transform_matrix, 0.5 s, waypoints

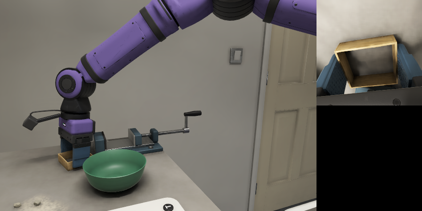R 706 577 929, -5 10 -99, 93 37 -1, 69. Camera 129 556 1176, 92 -34 -21, -34 -94 0
matrix: -0.367 0.929 -0.048 0.706 0.924 0.370 0.100 0.577 0.111 -0.008 -0.994 0.929; gripper: 0.069

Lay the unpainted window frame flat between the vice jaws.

matrix: -0.330 0.943 -0.045 0.709 0.937 0.333 0.101 0.569 0.111 -0.009 -0.994 0.991; gripper: 0.059
